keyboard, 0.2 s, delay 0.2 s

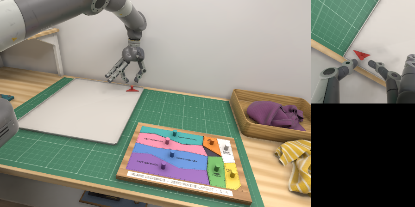R -95 410 946, -4 100 -3, -92 -5 -40, 28, tips 0 -27 175, 30 121 160, 0 25 178, -30 122 160. Camera 485, 4 50 86, 100 -8 0

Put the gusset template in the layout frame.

> index 0 1 -1
